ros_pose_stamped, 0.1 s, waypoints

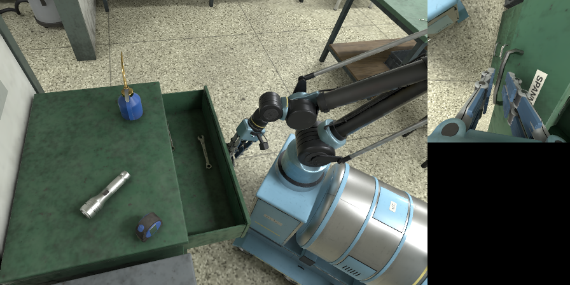R 512 157 64, 26 27 -93, 65 66 38, 22. Camera 318 756 945, 26 -54 -80, -85 -52 8
pose: {position: {x: 0.5125, y: 0.1567, z: 0.0636}, orientation: {x: 0.374, y: 0.908, z: 0.177, w: 0.073}}
gripper: {position: 0.0224}

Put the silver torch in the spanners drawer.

pose: {position: {x: 0.5074, y: 0.1518, z: 0.0828}, orientation: {x: 0.377, y: 0.905, z: 0.182, w: 0.072}}
